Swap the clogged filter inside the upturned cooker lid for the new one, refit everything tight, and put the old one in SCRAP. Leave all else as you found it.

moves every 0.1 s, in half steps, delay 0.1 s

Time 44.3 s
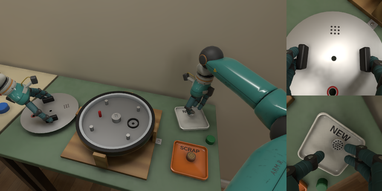C543 R554631374500600500575500566032t500475645i512525646m488524646e581575302 L407634373547585523545500411122t500570646i512431647m488431647e338605301

R502538506
R501526502i500501500
R500514500
hold
hold
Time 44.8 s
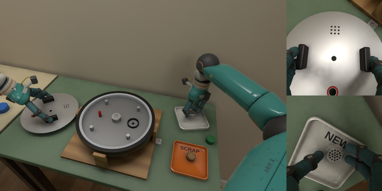C543 R555639375500600500578500563037t500472646i512527647m488526646e580579304 L407634373547585523545500411122t500570646i512431647m488431647e338605301

hold
Rt500505500i500495500m500495500
hold
Rt500505500i500495500
Rt500505500i500495500m500495500
Rt500508497i500494498m500494498
Rt500519492i500485495m500486495
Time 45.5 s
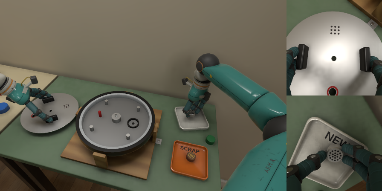C543 R555638375500600500577500563025t500478646i512521647m488521646e580579304 L407634373547585523545500411122t500570646i512431647m488431647e338605301

Rt500528486i500478491m500479491
Rt500524489i500480493m500481493
R500492500i500480492
R500476500
R500466500t500522490i500481493
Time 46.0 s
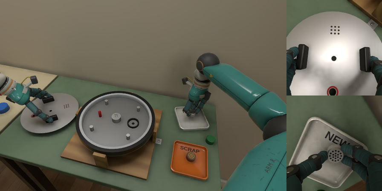C543 R555637375500600500577500563021t500481644i512520646m488519646e580578304 L407634373547585523545500411122t500570646i512431647m488431647e338605301

R500466500m500482494
R500474500
Rt500521491i500482493m500483494
hold
hold
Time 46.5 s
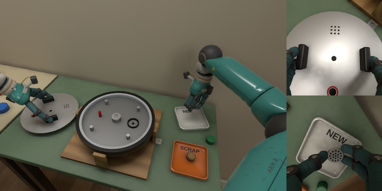C543 R555631375500600500577500563021t500481644i512520646m488519646e579576304 L407634373547585523545500411122t500570646i512431647m488431647e338605301

R483486492500496500500t500520492i500483494m500484494
R463468484500490500500
R446450476500486500500
R435442470500482500500t500519492
R430436469500480500500e492470505
R426438467500480500500t500518493i500485495m500485495
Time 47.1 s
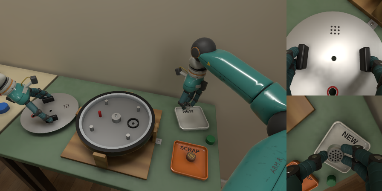C543 R544622371500600500571500571021t500481645i512519646m488519646e579573304 L407634373547585523545500411122t500570646i512431647m488431647e338605301

R422446465498478501500
R418460462498476501500m500486495
R413472461500474500500t500517493
R409486459498474501500
R409496459498474501500
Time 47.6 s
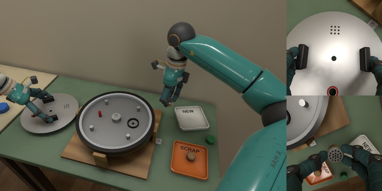C543 R523609361500600500554499584022t500481645i512520646m488519646e574567308 L407634373547585523545500411122t500570646i512431647m488431647e338604301

R409500459498474501500e465496530 Lt500461503i500532504m500537504e498500501
R409500459498474501500
R413502461500476500500
R438514471501482502500
R466528484499490503500
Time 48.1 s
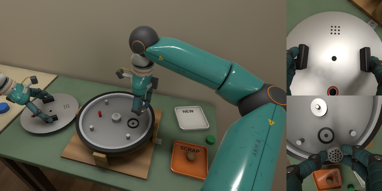C543 R499608350501600500533500594022t500481645i512519646m488519646e564567317 L407634373547585523545500411122t500570646i512431647m488431647e338604301

R490522495498496501500
hold
R500500500
hold
R500502500
R500516500
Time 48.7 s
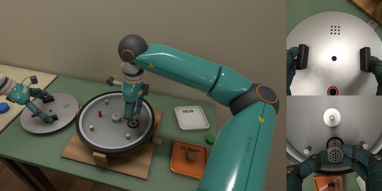C543 R494612348500600500528500596022t500481645i512519646m488519646e562569319 L407634373547585523545500411122t500570646i512431647m488431647e338604301

R500528500
R500532500
R500526500
R500520500
R500514500
